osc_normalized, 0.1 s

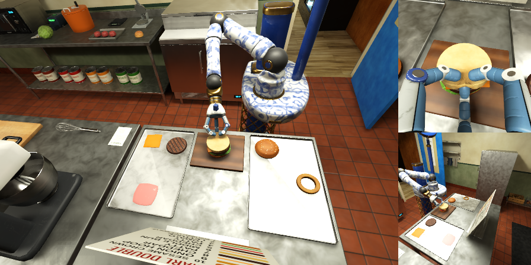R 381 -229 84, 79 15 -59, -12 -91 -40, 15, tips 0 -15 132, 14 8 133, -13 8 133. Base. Camera 924 -136 755, -62 -20 -75, -19 98 -10

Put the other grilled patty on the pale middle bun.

[-0.012, -0.001, 0.008, -0.007, 0.028, 0.000, 0.68, 0.000, 0.000, 0.000, 0.000, 0.000, 0.000, 0.000, 0.000, 0.000, 0.000, 0.000, 0.000]
